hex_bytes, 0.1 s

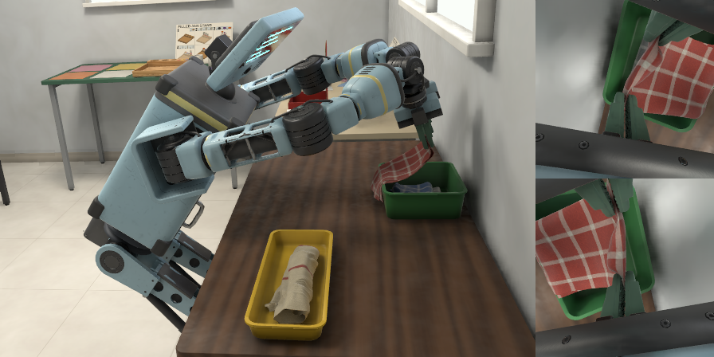R 389 459 1408, 34 94 10, 93 -32 -15, 4. L 411 450 1496, 31 94 -16, -94 32 7, 4. Base. Camera 645, -2 35 93, 100 6 0

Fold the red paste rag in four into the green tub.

7F083D88C7A5801800FDC7ED7C389386C802803F65800800800
